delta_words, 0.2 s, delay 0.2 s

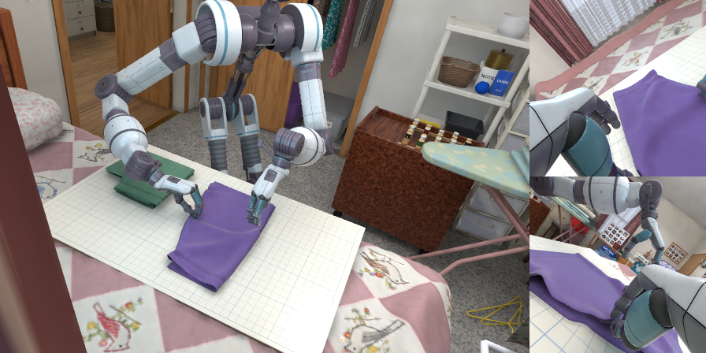R -126 935 1072, 42 88 -19, 86 -46 -20, 0, tips 23 52 150, 29 72 154, 6 68 153. L 103 838 1003, 0 100 1, 40 -1 92, 75, tips 21 -10 153, 30 -106 154, 5 -106 154. Base. Camera 978, 8 57 82, 99 -14 0

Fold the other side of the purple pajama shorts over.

R left 2 up 1 away 4 tipnear 3 tipright 7t502519492i500482493m500494498 L right 0 tipaway 0 open 1t500500500i500500500m500500500 B500500500
